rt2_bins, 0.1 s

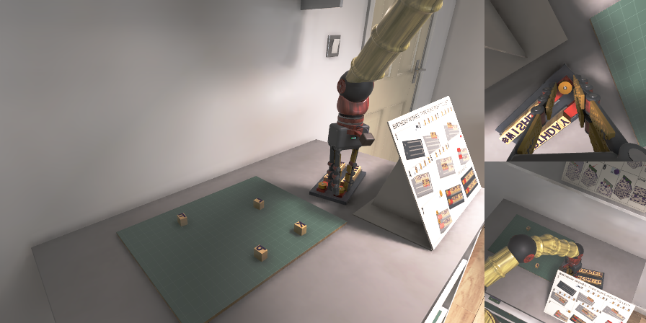R 561 -395 48, 0 0 -100, 58 82 0, 31. Base. Camera 307 345 445, 59 -70 -40, -77 -64 -1

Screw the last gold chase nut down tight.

0 128 128 128 128 128 173 196 128 128 128
